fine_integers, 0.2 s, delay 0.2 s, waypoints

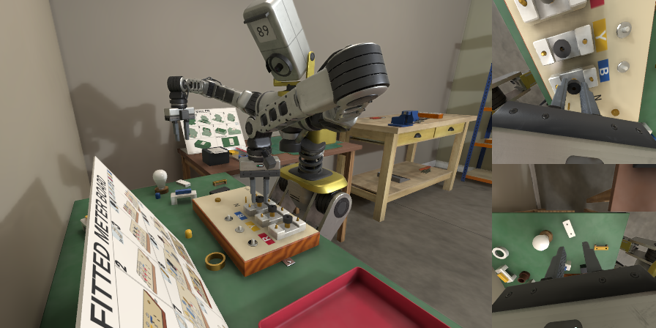R 380 -279 1001, 0 -1 -100, -97 -24 0, 32. L 278 159 880, 0 0 -100, 89 -46 0, 24. Base. Camera 621 705 1183, -46 -84 -29, -87 49 -2
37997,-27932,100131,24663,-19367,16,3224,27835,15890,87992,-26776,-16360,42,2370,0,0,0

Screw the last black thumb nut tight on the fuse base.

37908,-28000,100127,24781,-19212,10,3223,27838,15867,87956,-31135,-3761,152,23,0,2,0
